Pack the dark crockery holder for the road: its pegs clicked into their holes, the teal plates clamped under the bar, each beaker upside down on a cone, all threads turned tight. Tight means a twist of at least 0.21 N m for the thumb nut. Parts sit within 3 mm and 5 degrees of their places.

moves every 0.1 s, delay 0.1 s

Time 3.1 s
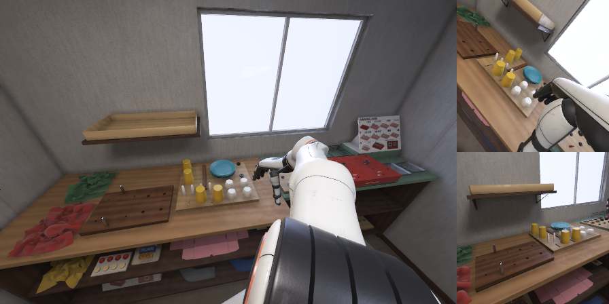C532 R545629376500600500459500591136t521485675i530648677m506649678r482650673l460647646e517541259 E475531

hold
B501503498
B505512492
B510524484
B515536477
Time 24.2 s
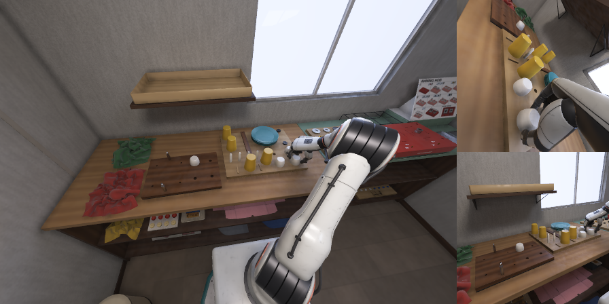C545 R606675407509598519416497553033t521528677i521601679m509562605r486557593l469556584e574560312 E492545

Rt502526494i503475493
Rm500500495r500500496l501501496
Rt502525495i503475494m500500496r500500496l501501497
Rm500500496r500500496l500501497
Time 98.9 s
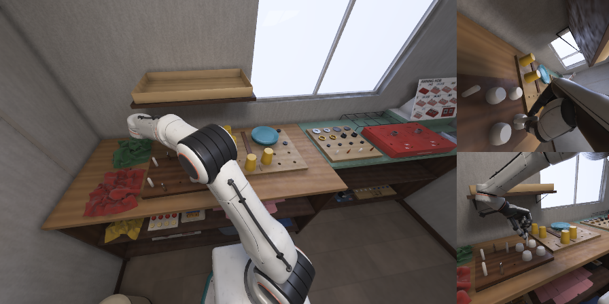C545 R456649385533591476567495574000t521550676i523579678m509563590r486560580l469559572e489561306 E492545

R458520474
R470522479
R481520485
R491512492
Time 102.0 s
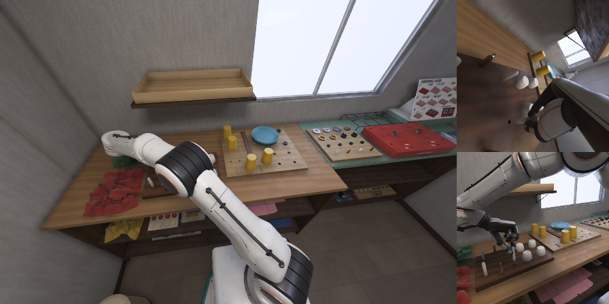C545 R436660373533591475567496574000t521550676i523579678m509564589r486561579l469559572e478570304 E492545

R501511499499500502500
R502512500
R502508500
R502506499
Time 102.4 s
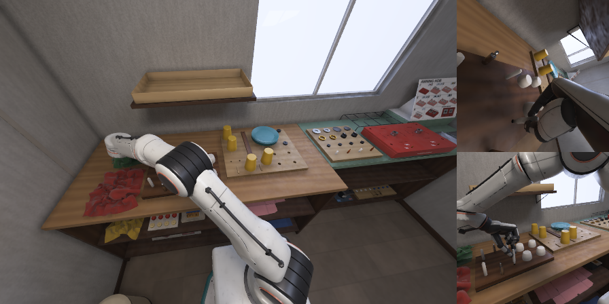C545 R436664373532591474567498574000t521550676i523579678m509564589r486561579l469559572e477571305 E492545

R501505499
R501503499
hold
hold
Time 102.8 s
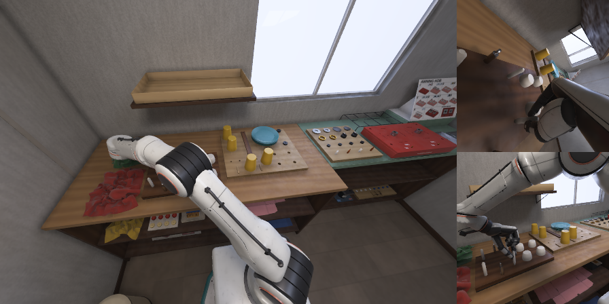C545 R436666373531591474567498574000t521550676i523579678m509564589r486561579l469559572e477572305 E492545

R501506499
R502512499
R502513499
R502512498
R502513498
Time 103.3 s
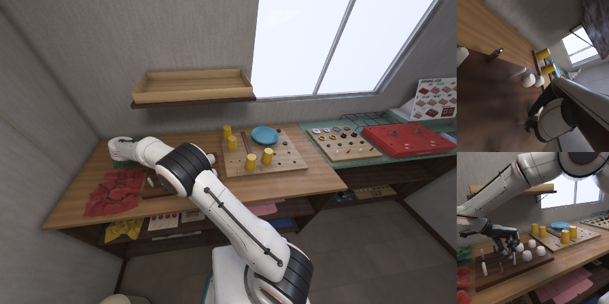C545 R436668373531592475567498574000t520550676i523579678m509564589r486561579l469559572e476573306 E492545

Rt504524491
R503505498
R503499498
R503498498
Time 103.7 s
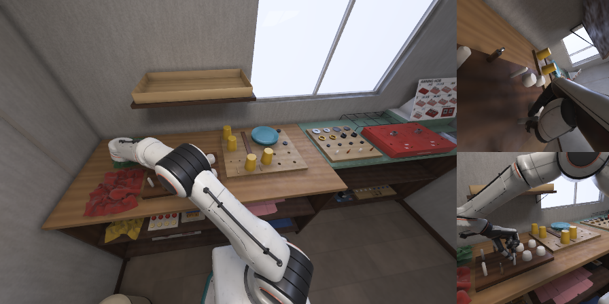C545 R436669373531592475567498574000t519551676i523579678m509564589r486561579l469559572e476573306 E492545

hold
hold
Rt503519494i504481493
R502498499t501506498i501493498
Rt500499500i499500500
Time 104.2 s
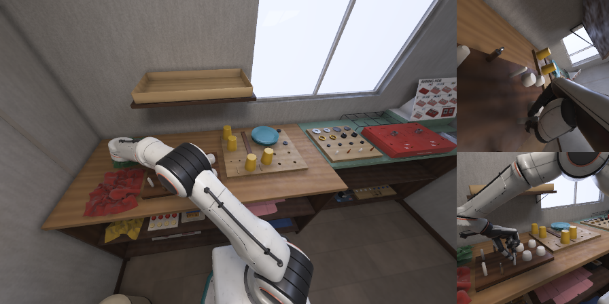C545 R436669373531591474567498574000t520550676i524579679m509564589r486561579l469559572e477572305 E492545

R502496499i499501500
R501488499t500499500i500502500
R503481499t500499500i500502500
R512479501t500495499i499507499m500499502r500499502l500499502
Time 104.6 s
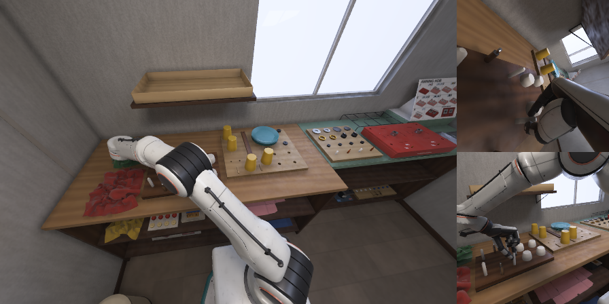C545 R436666373531591474567498574004t520547676i523581679m509564589r486561579l469559572e477572305 E492545

R523482504t500488500i498514499m500501505r500496504
R537484508t501482499i498517499m500499507r500497509l501497507
R549484510t501481500i499518500m499498511r500499506l501498504
R553486513t501483500i500517500r500500504l501498508
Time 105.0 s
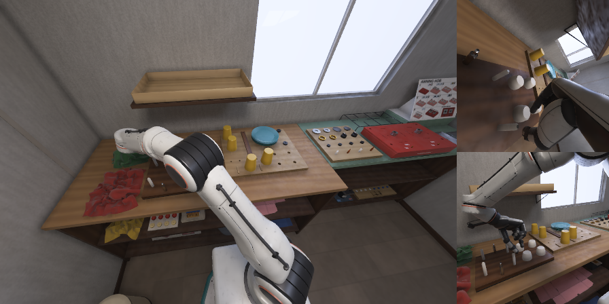C545 R448658375531591474567498574027t521532676i521597678m509564595r486557586l469557577e484564304 E492545

R554487515500501499500t500485501i500517501m499501505r500500503
R553490517t500488500i500514500m500500503l501499505
R552491517500500499500t500494500i500508500m500500503r500500503
R554492518t500499500r500500503l501500502
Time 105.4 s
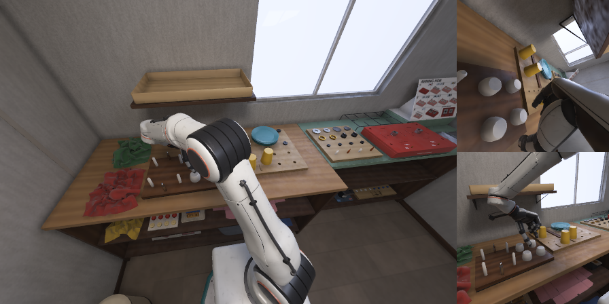C545 R471654382531591473568499574054t521514676i521617678m509563603r486557590l470555583e497554303 E492545

R554493519r500500503
R554494519
R553495519
R554495518r500500501
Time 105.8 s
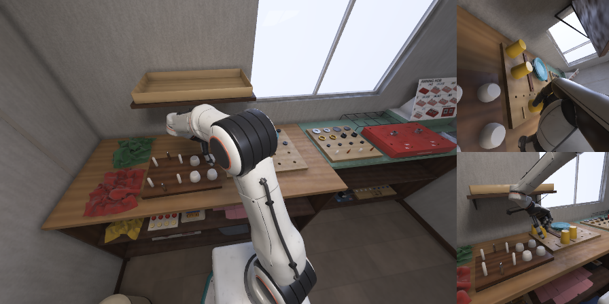C545 R494651390531591473568499574055t521514677i521618678m509562605r486557593l470555585e508549302 E492545

R554495517501500498500
R554496516
R554497515
R555497515
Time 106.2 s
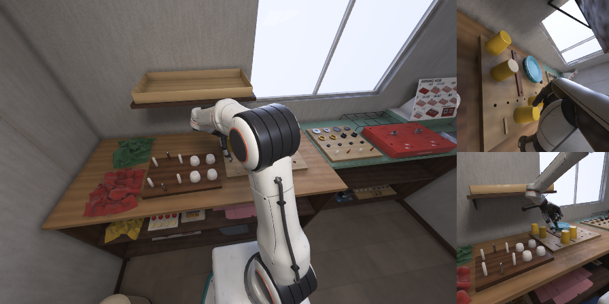C545 R517650397532591473568499574055t521514677i521618678m509562605r486557594l470555585e516546302 E492545

R554497515
R555498515502500499500
R556500515
R554501515
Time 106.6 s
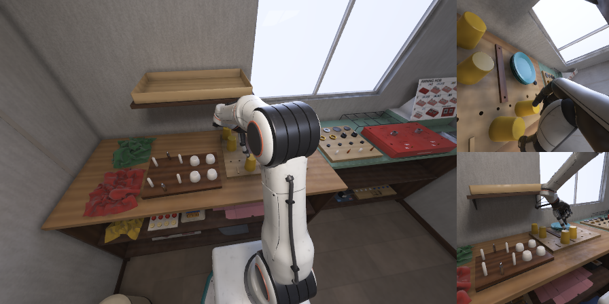C545 R541650403532591473568498573055t521514677i521618678m509562605r486557594l470555585e524545303 E492545

R551502515
R540504512502499499500
R527505508
R512503503
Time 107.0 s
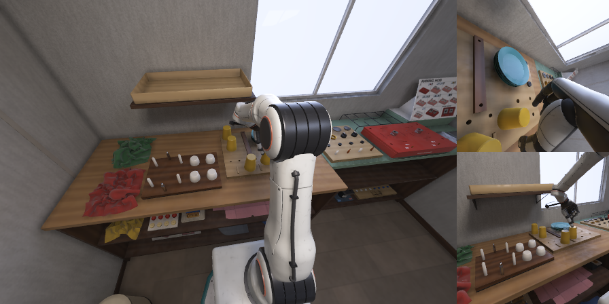C545 R560651409531591473567498574055t521514677i521618678m509562605r486557594l470555585e530546305 E492545

hold
R500499499
hold
R500502500t501503500i500497500
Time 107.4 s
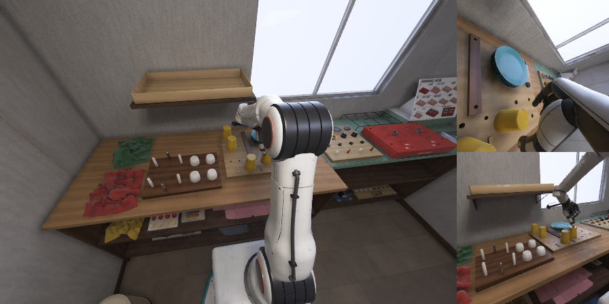C545 R562652410532591474567497574055t521514677i521618678m509562605r486557594l470555585e531546306 E492545

R499513501t501505500i500495500
R499525502500500499500i500495500
R500530501t500505500i500495500
R500526500t500504500i500495500
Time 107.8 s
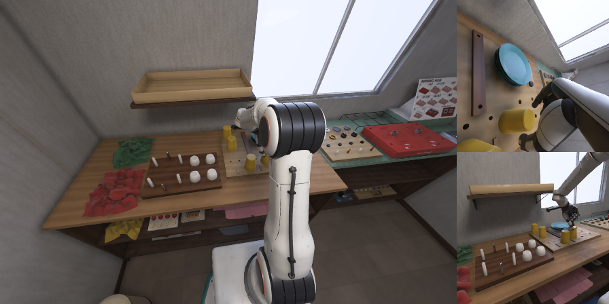C545 R562659410533591474567496574048t522519677i521614678m509562605r486557594l470555585e531548309 E492545

R500515499t500504500i500495500
Rt500504500i500495500
Rt500504500i500495500
Rt500504500i500495500
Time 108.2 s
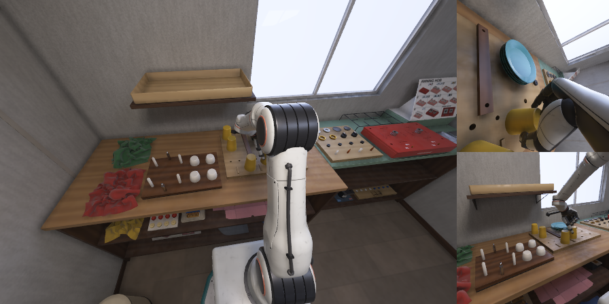C545 R562665411533591474567496574040t522524677i522608678m509562605r486557594l470555585e530550313 E492545

Rt500504500i500495500
Rt500505500i500495500
Rt500501500i500499500
Rt500505499i500494499m500500499r500500498l500500498
Rt501510498i501490498m500500495r500500496l501500496
Rt501513498i501487498r500500496
Ri501488498m500500495r500500496l501501496
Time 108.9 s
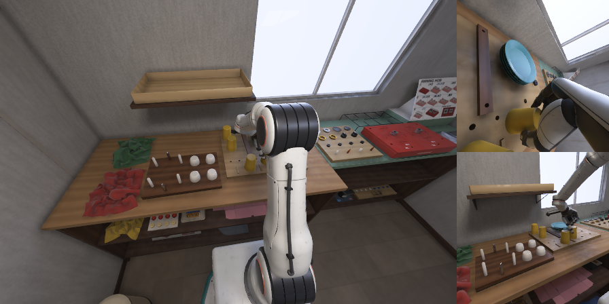C545 R562665411533591474567496574034t522527676i522603678m509562603r486557592l470555583e530550312 E492545

Rt500513499i501487498m500500496r500500496l501501496
R500498499t500513498m500500496r500500496
R498492501m500500496r500501496l500501497
R495486503501499500500m500500496r500501496l500501497
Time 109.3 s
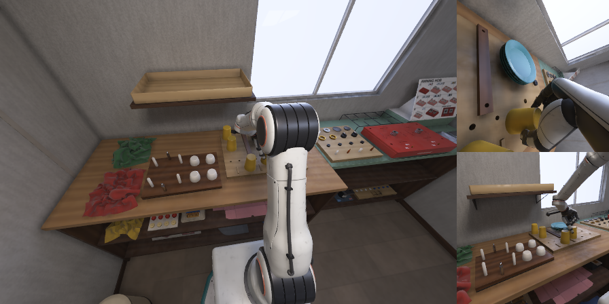C545 R562665410533591474567496574034t522528677i521603678m509562597r486557587l471556578e530550312 E492545

R484481510m500500496r500501496l500501497
R471481515500498500500m500500496r499501496l500501497
R460482516499498500500m500501496l500501497
R455484512499498500500
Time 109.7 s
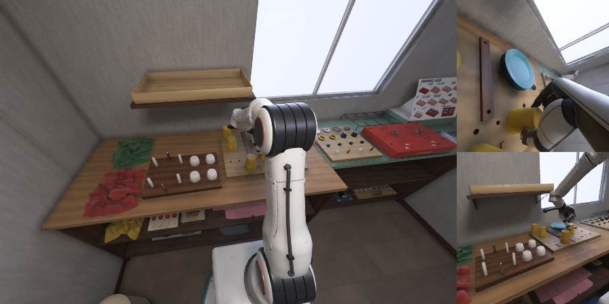C545 R555658415534591476566496575034t522528677i521603678m509562592r486558582l470558574e528550312 E492545

R453486504500497500500m500501498r500502499l500501499
R450488497500496500500
R450489492500497500500
R452491490500497500500r499502499
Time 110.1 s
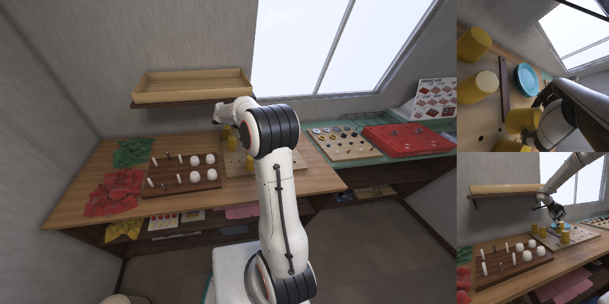C545 R534652418535591477563496578034t522528676i521603678m509564589r486560580l469559573e521551313 E492545

R451493489500497501500
R450493490500497501500
R451494491499497501500
R450496492499497500500
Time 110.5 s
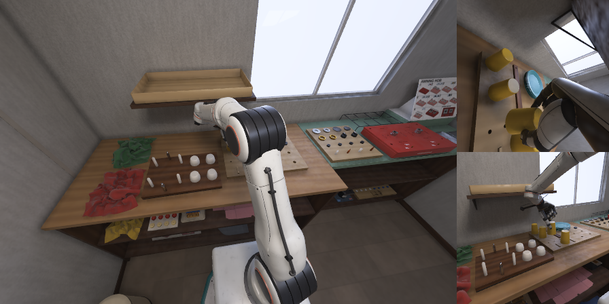C545 R513649414537591479559495581034t522528676i521603678m509564589r485561579l469559572e514552311 E492545

R450498493499497500500
R451500495
R453504497499498501500
R455509499500497501500
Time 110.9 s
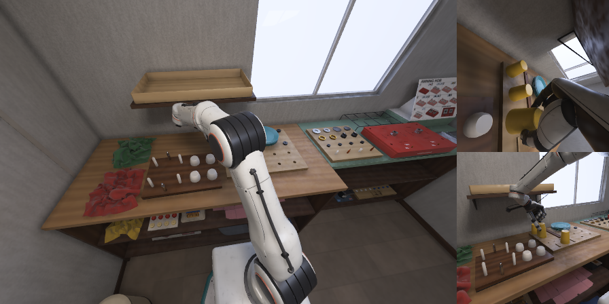C545 R491648412538590480556495583034t522528676i521603678m509564589r485561579l469559572e505556312 E492545

R466511500
R480510500
R492506500
hold
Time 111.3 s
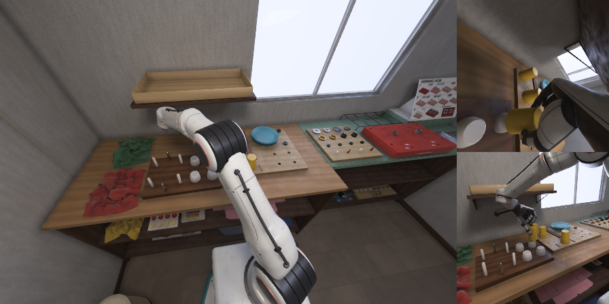C545 R475652412539590481553495584034t522528676i521603678m509564589r485561579l469559572e497563315 E492545

hold
hold
R502509499499499502500
R502519498499499503500
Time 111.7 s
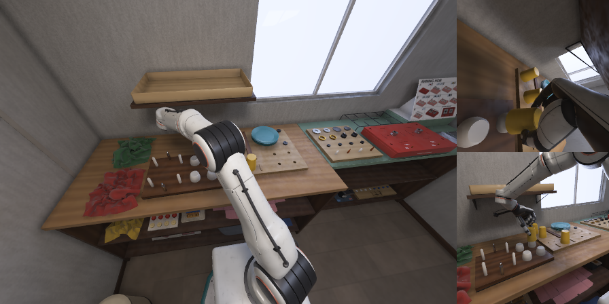C545 R475653412538591481553495584034t522528676i521603678m509564589r485561579l469559572e496563315 E492545

R502523498
R501520499
R501516499
R501510499
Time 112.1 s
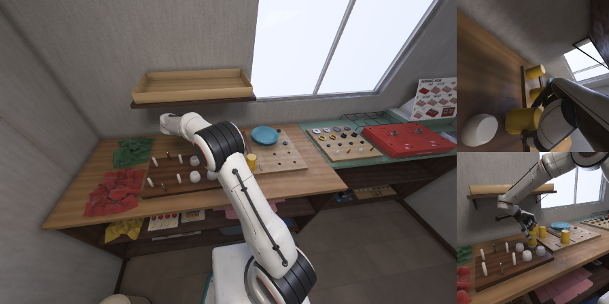C545 R475662412536591480553498585034t522528676i521603678m509564589r485561579l469559572e496565317 E492545

R501505499
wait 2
R502500499t500506499i501493499
Rt501500500i501500500
R502499499t500499500i500501500
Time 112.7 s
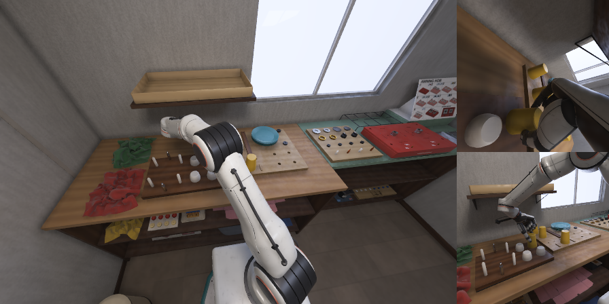C545 R475665412536591481553497585036t521527676i521603678m509564589r485561579l469559572e495565317 E492545

R501497499t500499500i500502500
R501487499t500498500i500502500
R501477499t500497500i500503500
R502473499t500492500i500509500m500499506r500498505l501498503
R502475499t500494500m500499508l501497505
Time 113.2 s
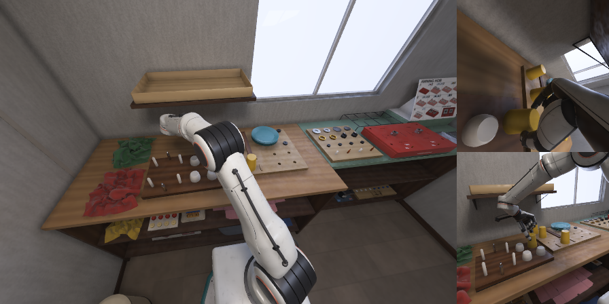C545 R475660412536591481553497585039t522525677i521606678m509564589r485561579l469559572e496564316 E492545

R501484500m500501510r500497510l501497508
Rm500500509r500500506l500499505
Rm500499507r500500505l500500504
Rm500499505r500500503l501500502
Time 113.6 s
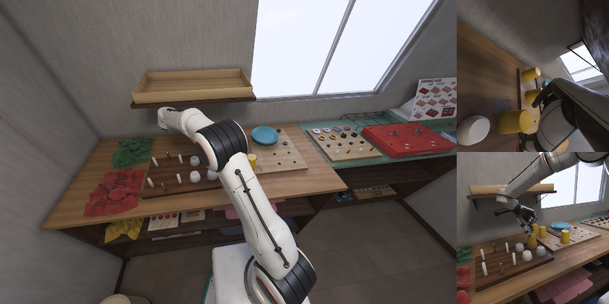C545 R475653412536591481553497585049t522519677i521614678m509563600r486558589l469556580e497562315 E492545

Rl501500502
Rt500497501i501505501m500500507r500499502
Rt500486502i505517502m499501529r500499502l501499502
Rt500475500i507523501m498530559
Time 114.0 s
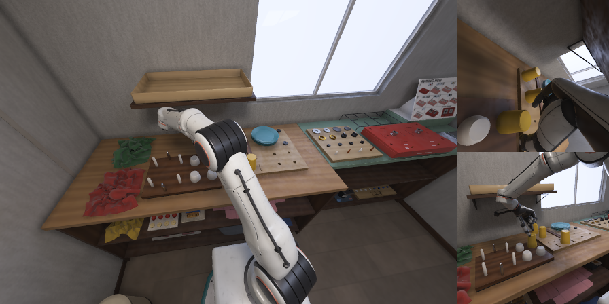C545 R475654412536591480553497585052t521516677i522617679m509562608r486558592l469556583e497562315 E492545

Rt500472498i508527498m500576564
Rt500480497i508517497m501574541r500500501l500500501
Rt500490498i506510498m502555512
Ri503503499m501523500
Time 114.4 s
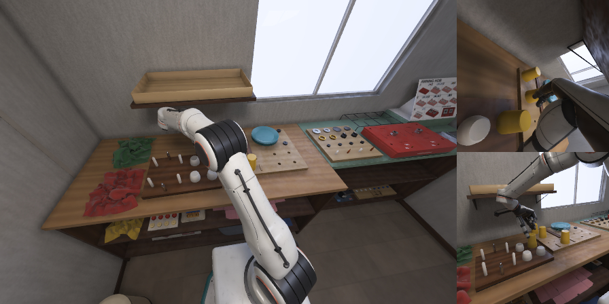C545 R475654412536591480553497585133t521486676i532647677m508634679r486557594l470555584e497562315 E492545

hold
hold
Rt500502501i500494501m500497500
Rt500508501i500488501m500491500
Rt500511501i500485501m500489500
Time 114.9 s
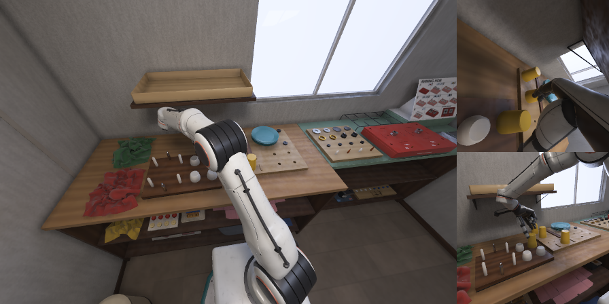C545 R475654412536591480553497585136t521485675i534647677m509648678r486557594l470555585e497562315 E492545

Rt500513501i500488500m500489500
Ri500488500m500488500
Ri500489500m500488500
Rt500503498i500488500m500488500
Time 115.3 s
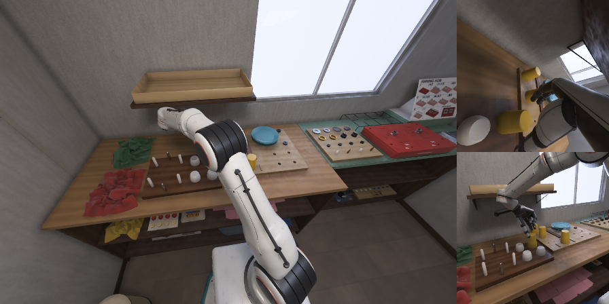C545 R475654412536591480553497585110t521500678i534629678m509634678r486557594l470555585e497562315 E492545

Rt500509499i500488500m500488500
Rt500511500i500488500m500488500
Rt500512500i500488500m500488500
Rt500512500i500488500m500488500
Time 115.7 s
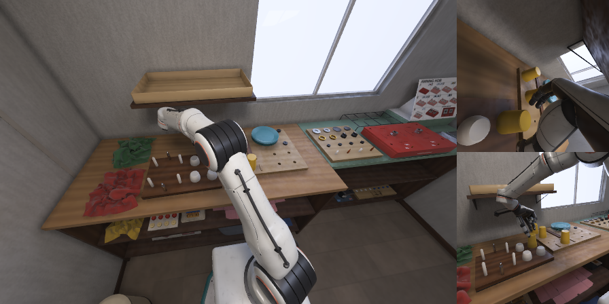C545 R475654412536591480553497585087t521508677i534613678m509618678r486557594l470555585e497562315 E492545

Rt500511500i500488500m500488500
Rt500511500i500488500m500488500
Rt500511500i500487500m500488500
Rt500511500i500494500m500487500
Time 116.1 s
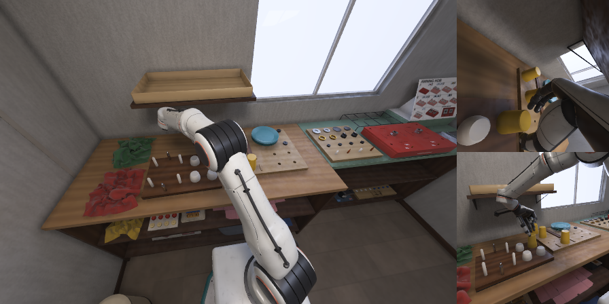C545 R475654412536591480553497585057t521522677i534598678m508602678r486557594l470555585e497562315 E492545

Rt500511500i500494500m500494500
Rt500511500m500494500
Rt500511500
Rt500501499i500498499m500498499
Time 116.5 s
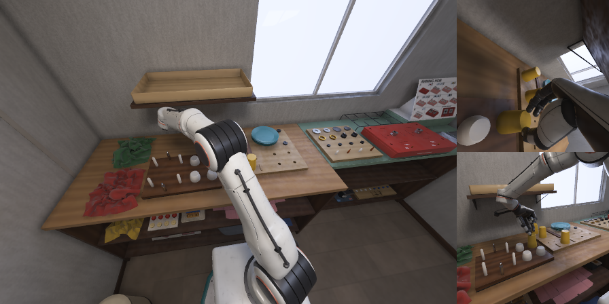C545 R475654412536591480553497585034t522535677i534589678m508591678r486557594l470555585e497562315 E492545

Rt500502499i500496499m500498499r500500498l501501498
Rm500498499r500500496l501501497
Rr500500496l501501496
Rr500500496l500500496
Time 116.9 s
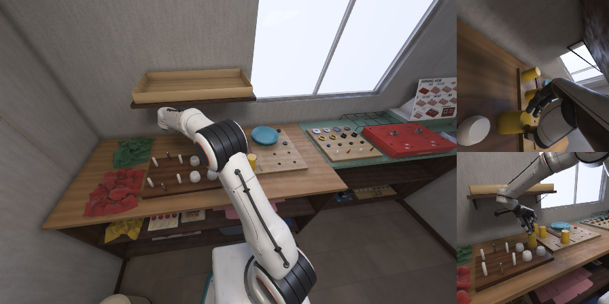C545 R475654412536591481553497585026t522540676i534586678m508588677r486557592l470556583e497562315 E492545

Rr500501496l500501497
Rl500501498
hold
Rr500501499
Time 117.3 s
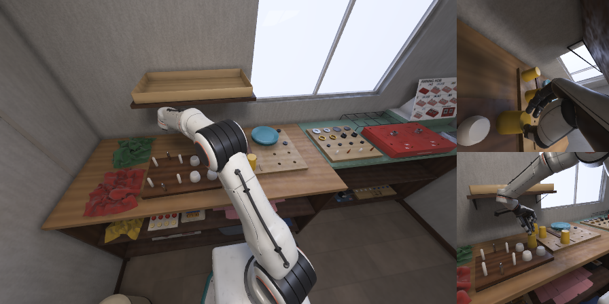C545 R475653412536591481553497585025t522540676i534586678m508587677r486558587l470557578e497562315 E492545

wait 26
R503499499
R512496501501500501500
R524492504504500501500
R539491510508501502500t500504499m500498499r500500499l501500499
R549492514512502502500t500505499i499499499m500497499r500500498
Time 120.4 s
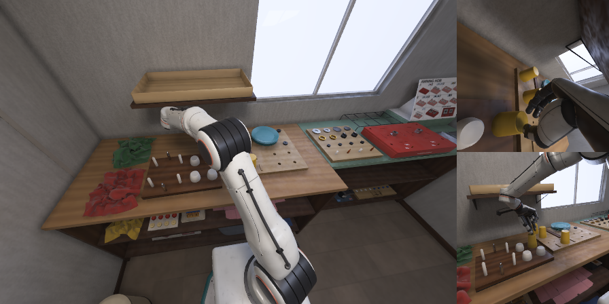C545 R480652413535592483553496585024t522540676i534585678m508587677r486559586l470557578e500559313 E492545

R552496517515502501500t500500501i500503501m501502501r500499508l500498506
R550499519518502500500t500501502l500498507
R549502522518503499500t500498501i500502501m500502501r500499507
R549504523518504498500t500506499i500498499m500498499r500500499l501501500
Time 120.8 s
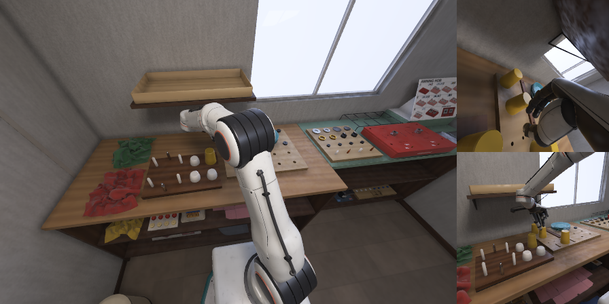C545 R501651421533594502555479581024t522542676i534587678m509587678r486557592l470555583e510552309 E492545

R548506523517504497500t500502500i500501500m500501500r499500500l501500500
R548506523516504496500m500501500
R547507523515504495500r500500501l500500501
R548509523514504495500
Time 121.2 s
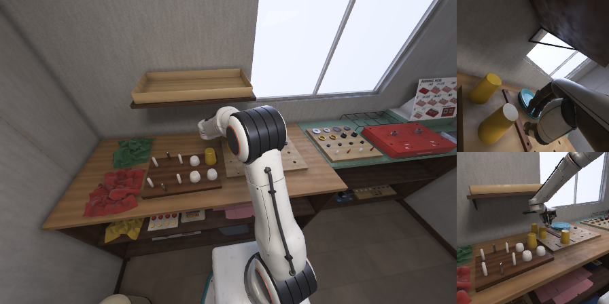C545 R522653433537590522559459570021t522545677i534588678m509588677r486557593l470555584e515552312 E492545

R547512523514505495500
R545513522515505494500
R534514516512504495500
R524513510509503496500
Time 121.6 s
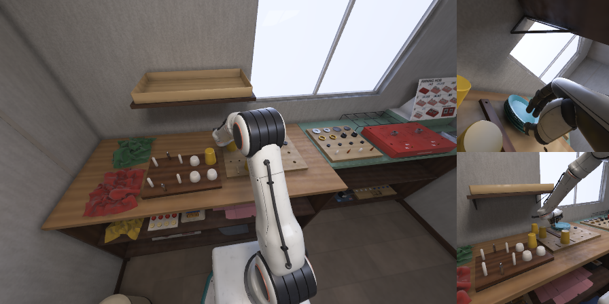C545 R542657443545582536560443556022t522545677i534588678m509588677r486557594l470556585e519558321 E492545

R512507505
R503502501
R500499499501501499500
hold
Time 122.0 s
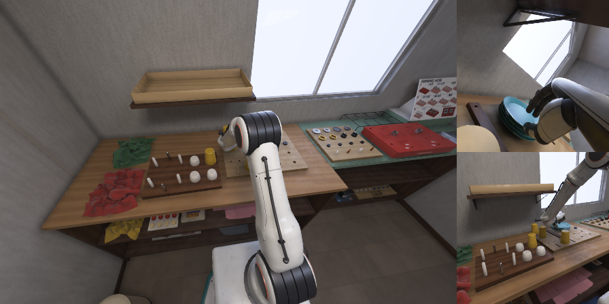C545 R549661446549577541559437550022t522545677i534588678m509588677r486557594l470556585e520562326 E492545

R500499500
hold
hold
R501509500
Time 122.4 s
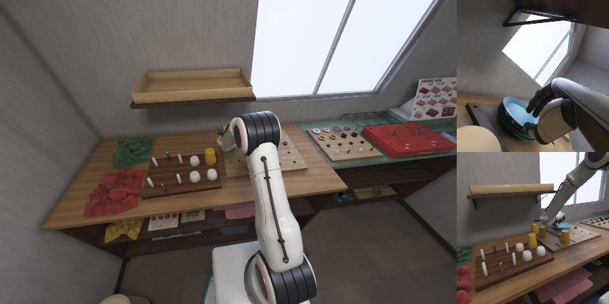C545 R549661446549577541559436549022t522545677i534588678m509588677r486557594l470556585e519563326 E492545

R502518501501500500500
R502522501
R501518500
R498510496
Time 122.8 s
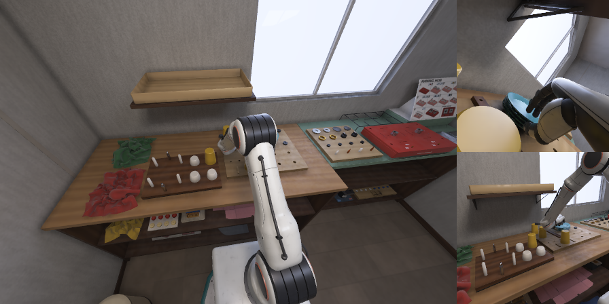C545 R549668447550577541559436549022t522545677i534588678m509588677r486557594l470556585e519567329 E492545

R495503494
R494499494
R496499495
R501498500
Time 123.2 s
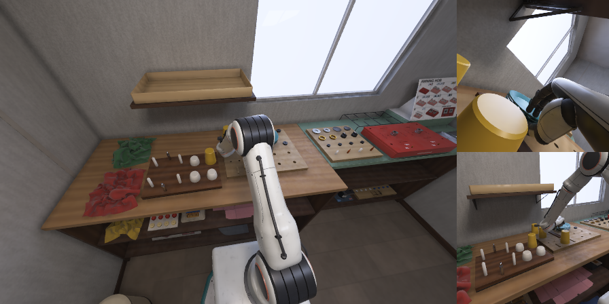C545 R547670445550576542559435549022t522545677i534589678m509588678r486557594l470556585e517568330 E492545

R506497504
R506497504
hold
hold
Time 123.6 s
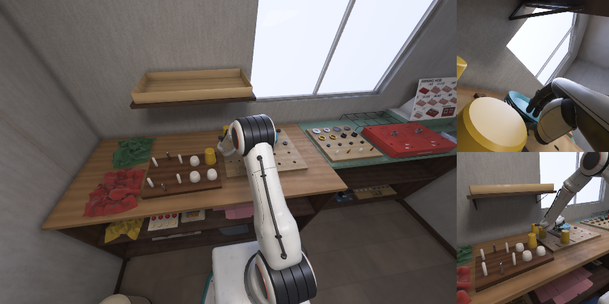C545 R548670447550577541559436549022t522545677i534589678m509588678r486557594l470556585e518568330 E492545

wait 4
R500500499
hold
hold
hold
